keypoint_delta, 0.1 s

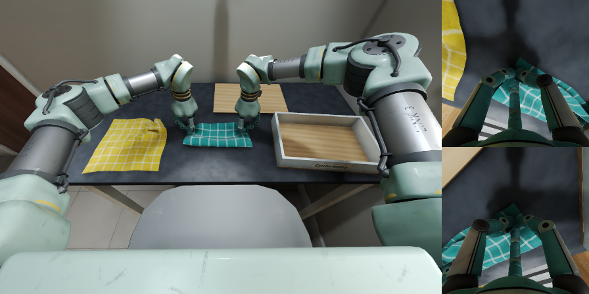R 102 497 455, 3 100 -4, 44 -5 -89, 3, tips 0 -10 144, 7 4 144, -8 4 144. L -137 496 456, -3 100 -4, 43 5 90, 0, tips 0 9 148, 7 -4 148, -5 -5 147. Base. Camera 1280, 0 81 58, 100 0 0

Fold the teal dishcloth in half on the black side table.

R500500500497500505502500495t500495502i505504502m496503502 L500500500502500504498500496t500505498i504498497m494499498 B500500500
